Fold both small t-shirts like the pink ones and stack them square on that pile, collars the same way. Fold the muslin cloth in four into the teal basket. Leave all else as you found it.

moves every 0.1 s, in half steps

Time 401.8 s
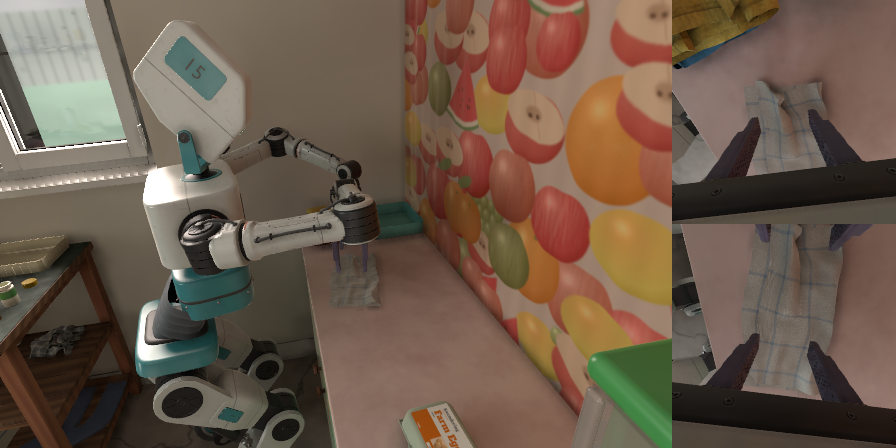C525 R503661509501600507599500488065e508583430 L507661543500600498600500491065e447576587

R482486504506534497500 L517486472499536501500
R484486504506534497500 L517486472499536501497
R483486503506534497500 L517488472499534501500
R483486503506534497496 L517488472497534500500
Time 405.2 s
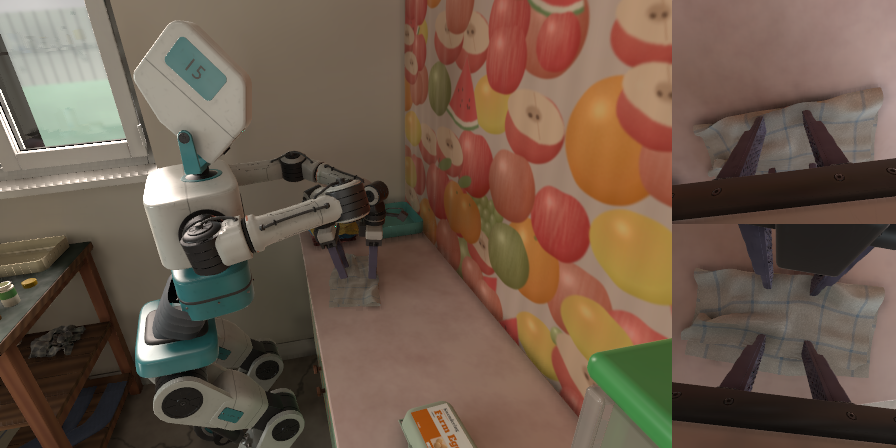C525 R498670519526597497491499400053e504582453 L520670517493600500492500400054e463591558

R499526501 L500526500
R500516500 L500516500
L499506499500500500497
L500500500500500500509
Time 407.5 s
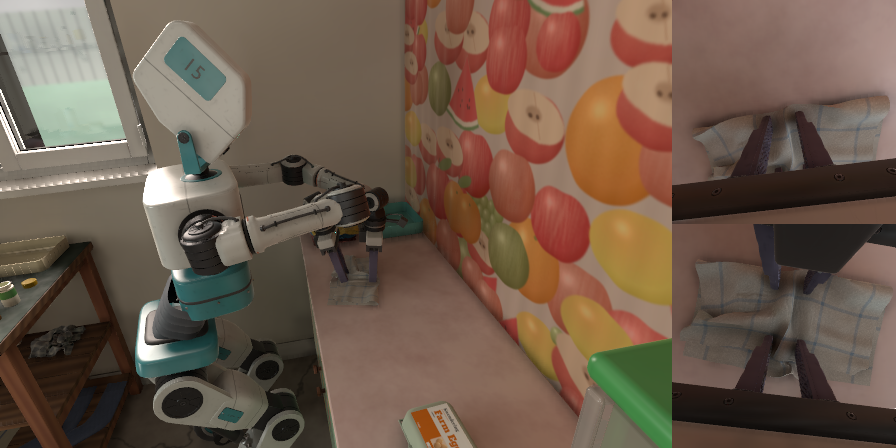C525 R498674519526596498491500400033e504584453 L520675517494600500492500400034e463594558

R500506500
R500506500499500501490 L499506499500500500490
L499504499500500500490
R499506499500500500497 L500506500499500501497
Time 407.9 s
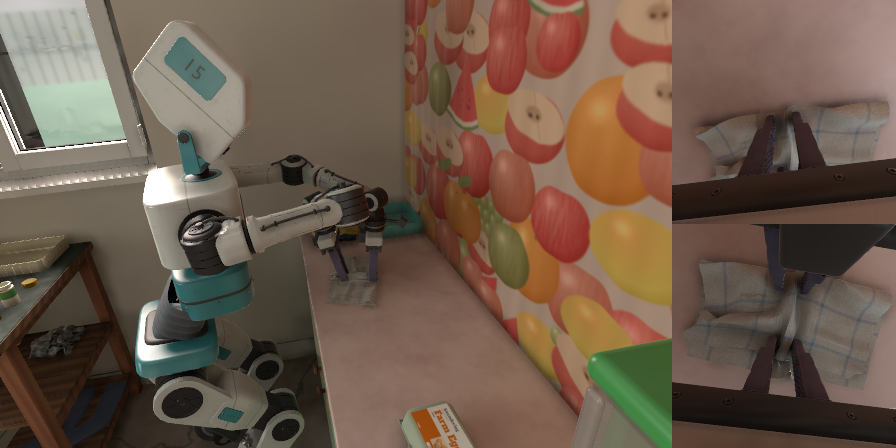C525 R498674519526597497491500400024e504585454 L520675517494600501492500400024e463593558

hold
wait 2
R500508497
hold
hold
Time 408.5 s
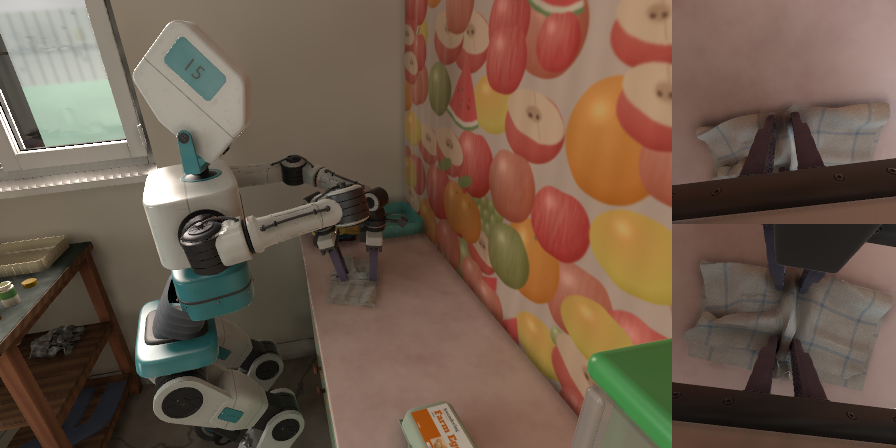C525 R498674519526596498491500400021e504584454 L520675517494600500492500400022e463594558

R499508499499500501490 L499504499500500500490
R499506499499500501490 L499504499500500500490
R499506499499498501490 L500504500499500501490
hold
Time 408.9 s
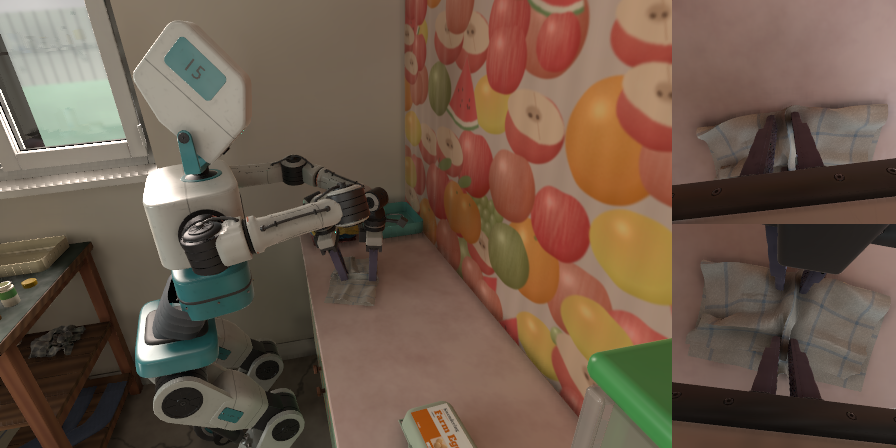C525 R498674519526597497492500400013e504584454 L520675517494600500492500400015e463594558

R501506499501500501494
R501506499501500501494 L500504500500500500494
R499506499500500500494 L500504500500500500494
hold
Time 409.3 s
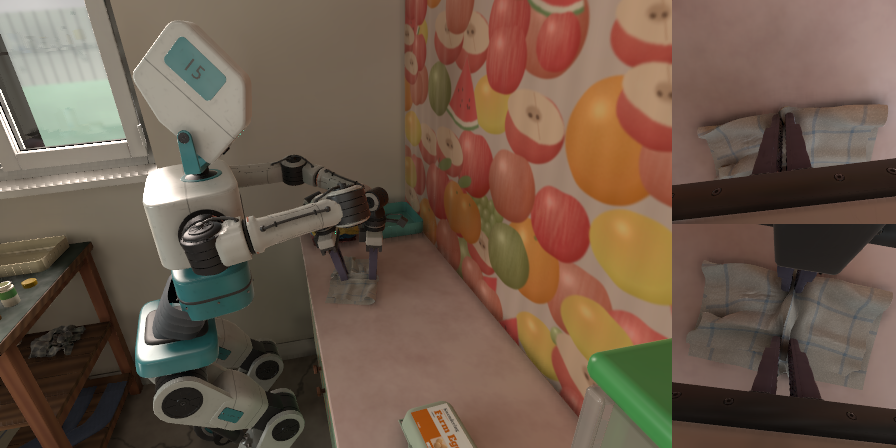C525 R498674519526597498492500400011e504585453 L520674517494600500492500400006e463594558

hold
R500506500499500501494
R500506500499500501494 L500504500500500500490
R500506500500500500495
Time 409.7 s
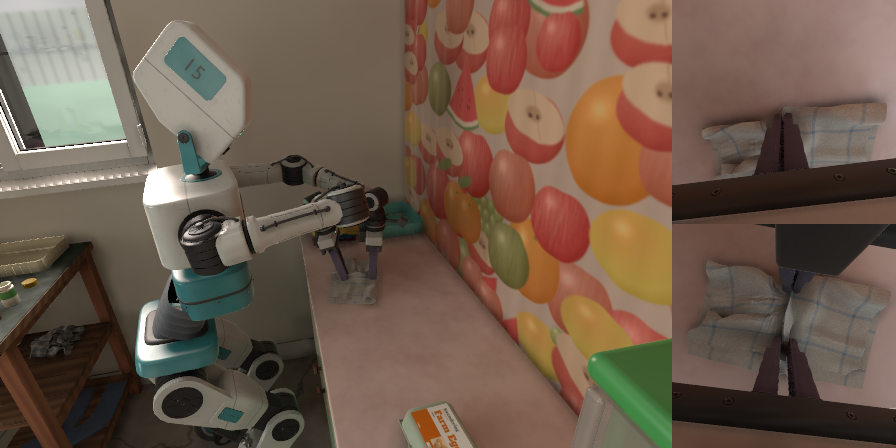C525 R498674519526597497492500400011e504585453 L520674517494600500492500400002e463594558

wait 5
L500506500
hold
hold
hold
hold
R500490500 L501488499
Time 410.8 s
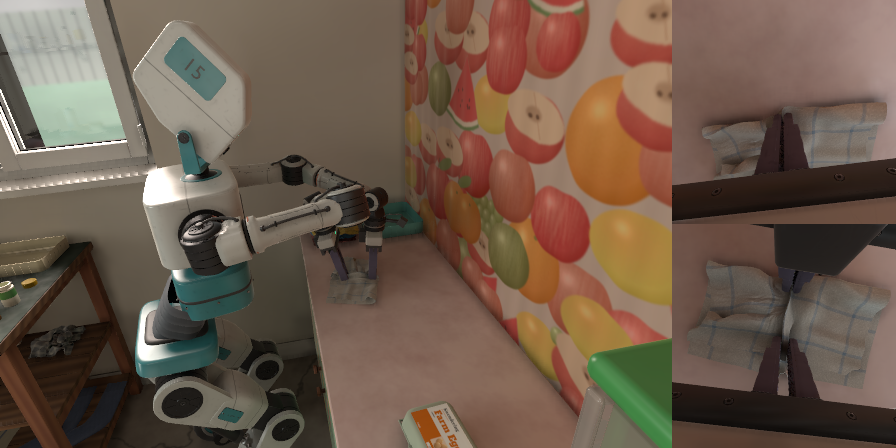C525 R498674519526597498491500400011e504585453 L520674517494600500492500400002e463594558

R500472500 L501472499
R500462500 L500462500501500501500
R500462500 L500460500
R499462501 L500462500
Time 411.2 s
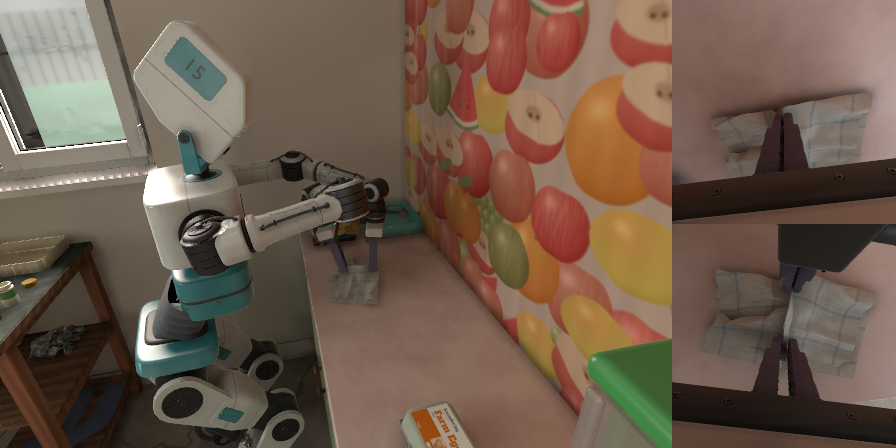C525 R498666519526597498492500400011e504581452 L520666517493600501492500400002e463590558

R500462500 L500462500
R500462500 L500462500
R500466500 L501466499
R500480500 L501478499e502482493
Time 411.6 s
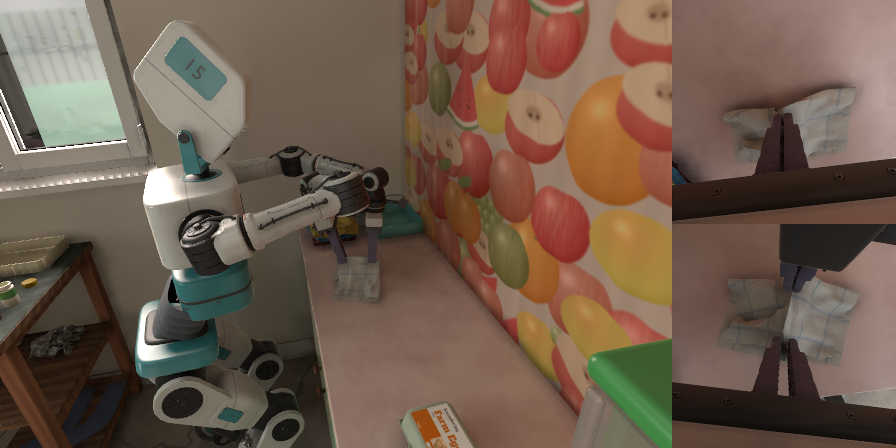C525 R498658519526597498492500400011e504577451 L520658517493600501492500400002e462586558

hold
hold
hold
hold
R500500500501498501500
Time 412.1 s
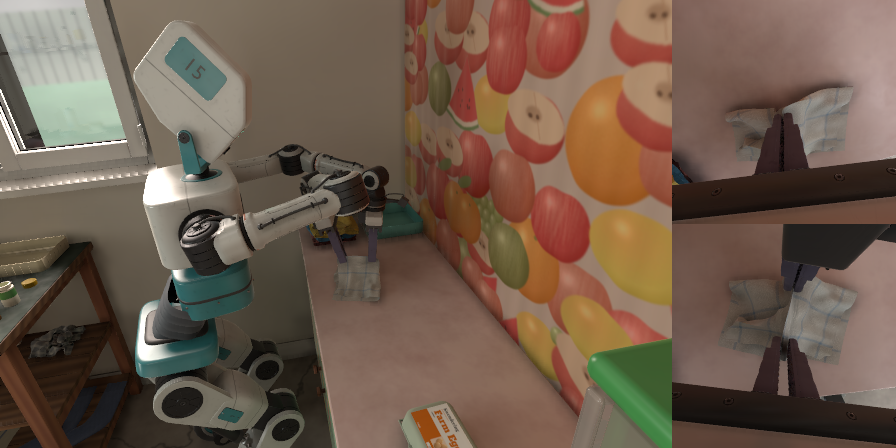C525 R498658519526597498492500400011e504576451 L520658517493600501492500400002e462585558

R500510500 L500512503
R500528500 L500528503
R500542500 L500542500500500503500
R500542500 L500544500
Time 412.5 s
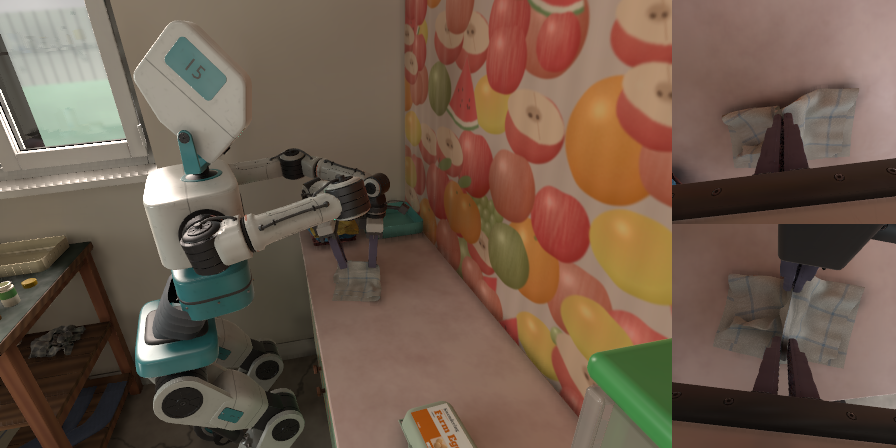C525 R498664519525597498492500400011e504579451 L520665517491600501492500400002e463588557

R500542500 L500544500
R500542500 L500544500
R500534500 L500534500
L500514500
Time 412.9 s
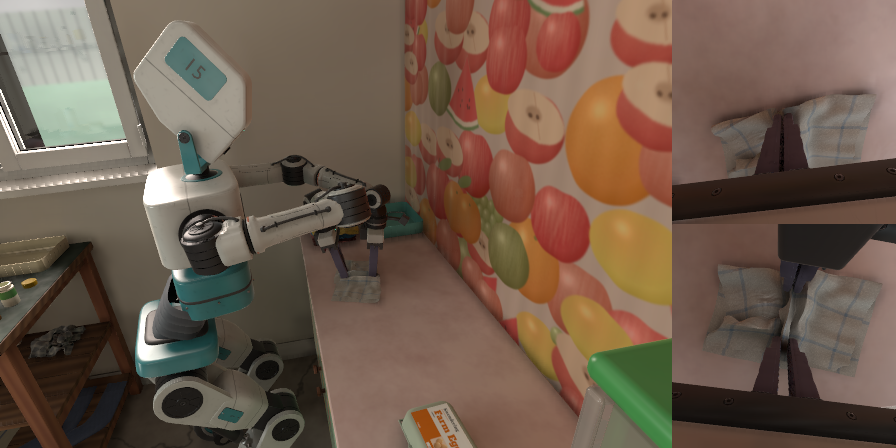C525 R498672519525597498492500400011e505584452 L520672517491600501492500400002e463593557

hold
hold
R500502500
hold
hold
R500502500
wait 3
R500500500500500500510 L500504500500500503500
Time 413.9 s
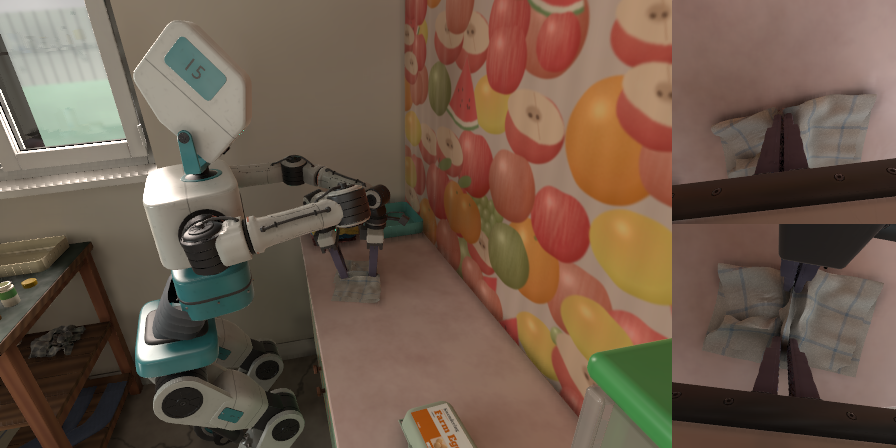C525 R498672519525597498492500400011e505584452 L520672517492600501492500400002e463593557

R501500499500502500515 L500504500500500506500
R501500499 L500502497500500508500
R499498499499500499520 L501502499500500508500
R492492500499500501500 L501502499500500506500
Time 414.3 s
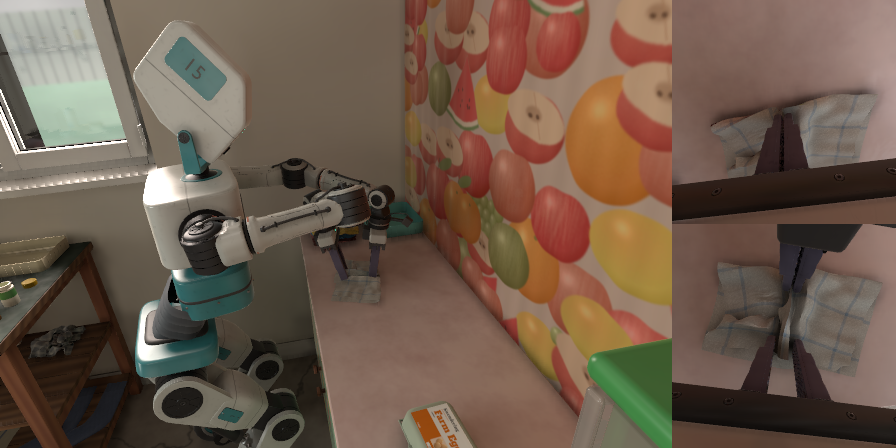C525 R498672519526597498492500400031e504584453 L520673517486599501492500400002e464595552

R483486500500500503505 L500500500500500506500
R480482500 L500500500501500507500
R480482500500500503503 L500500500501500507500
R479490495500500508500
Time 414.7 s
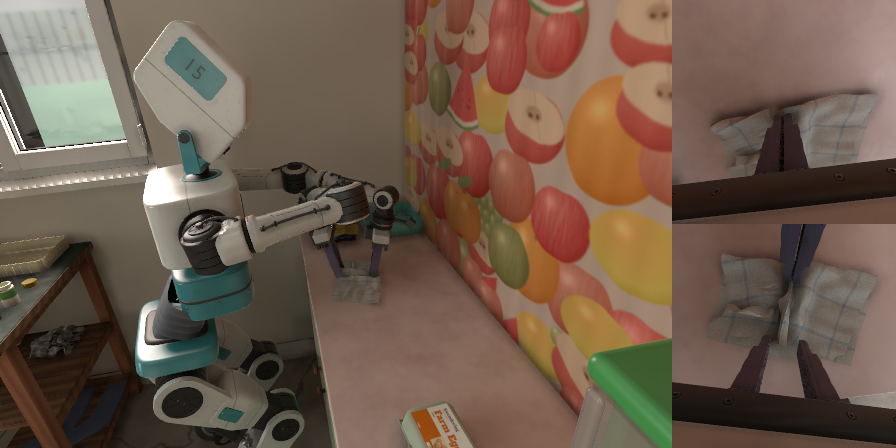C525 R494669519524597498492500400039e504582453 L520673517481598501492500400002e464596546

R482496490501500513503e505498485
R485498490501500516500e508500476
R486498488501500516500 L500500500
R490502493501500510500
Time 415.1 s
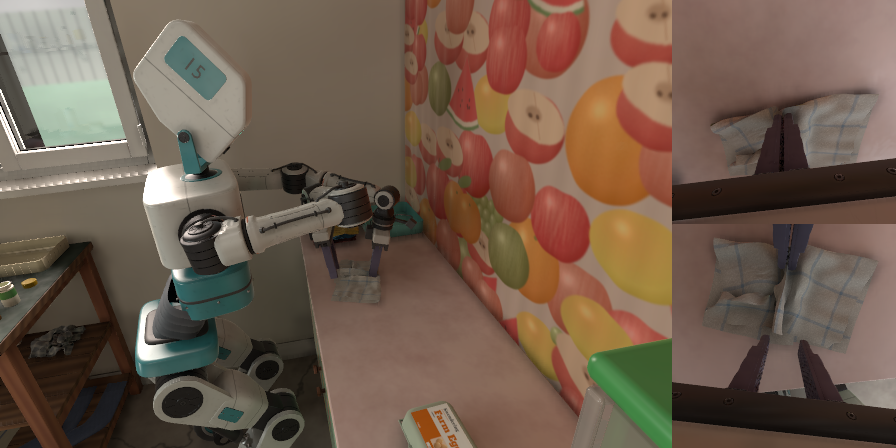C525 R490668516513599499492500400042e505583449 L520672517481598501492500400002e464596545

hold
hold
hold
R500504497500500503494
R499510493500500508488
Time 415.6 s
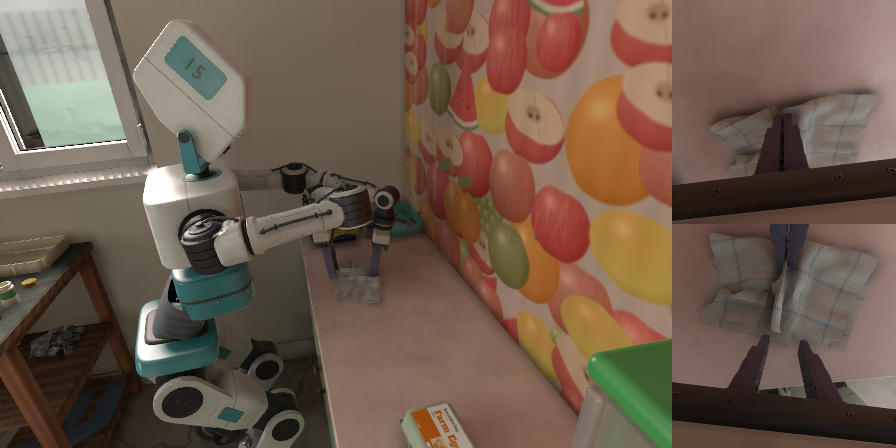C525 R489668516511599499492500400042e506583447 L520672517481598501492500400002e464596545

R500512492501500510500
R500512492500500508500
R500514494500500506500
R501516499500500506500 L500500500
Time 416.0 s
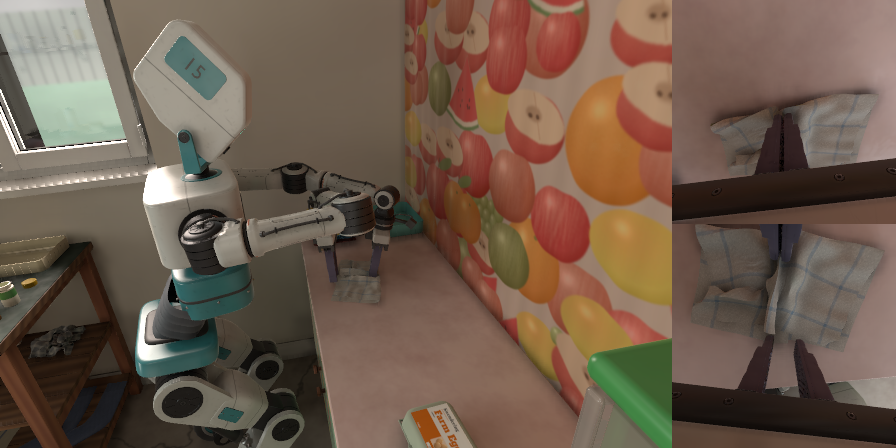C525 R489671514505600499492500400030e507586445 L520672517481598501492500400002e464596545

R503516500500500506500
R500514500501500504500
R500508500
hold
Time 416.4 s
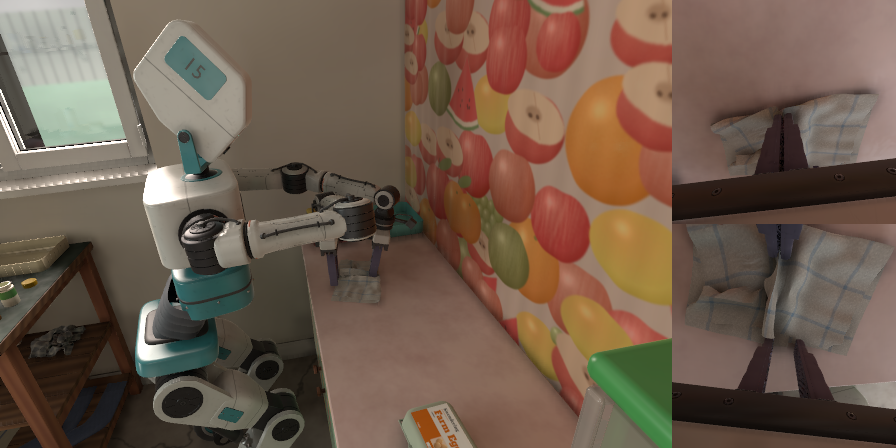C525 R490674514502600500492500400030e507588444 L520672517481598501492500400002e464596545

hold
hold
hold
R500498500
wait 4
R500502500
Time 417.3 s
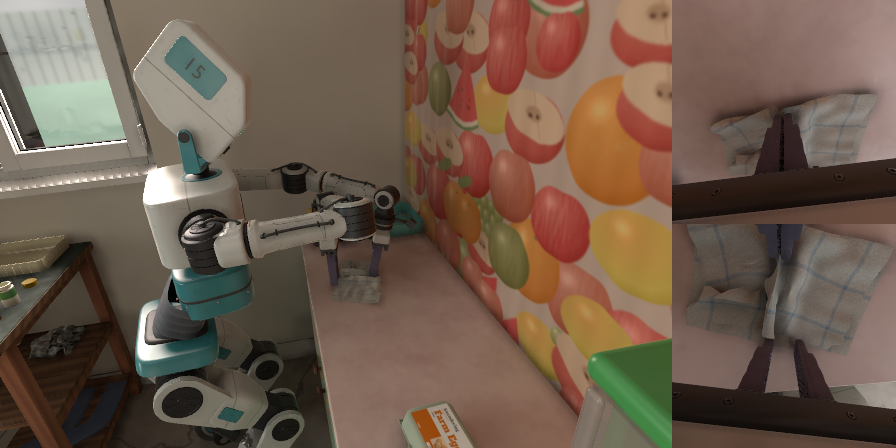C525 R490674514502600500492500400030e507588444 L520672517481598501492500400002e464596545

R500506500
R500506500
R499504501500500500493
R500502503
